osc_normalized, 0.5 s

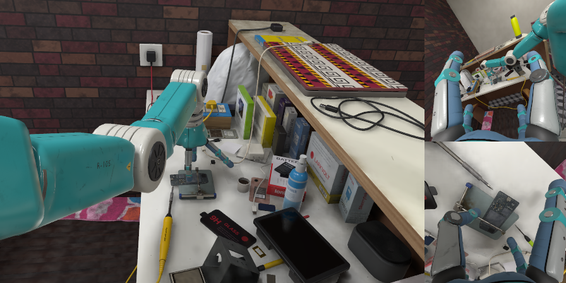R 560 -523 42, 0 -6 -100, 98 -21 1, 67, tips 0 -41 123, 96 0 108, 0 40 123, -96 0 108. L 339 61 396, 8 -99 -7, -95 -10 31, 126, tips 0 73 123, 73 0 123, 0 -73 123, -73 0 123. Camera -131 -443 528, 85 -16 -51, -14 -99 7

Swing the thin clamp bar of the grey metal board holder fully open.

[0.033, -0.041, -0.052, 0.001, 0.004, 0.013, -0.07, 0.000, 0.000, 0.000, 0.000, 0.000, 0.000, 0.000, 0.000, 0.000, 0.000, 0.000, 0.000, 0.000, 0.000, 0.000, 0.000, 0.000, 0.000, -1.00, 0.000, 0.000, 0.000, 0.000, 0.000, 0.000, 0.000, 0.000, 0.000, 0.000, 0.000, 0.000]
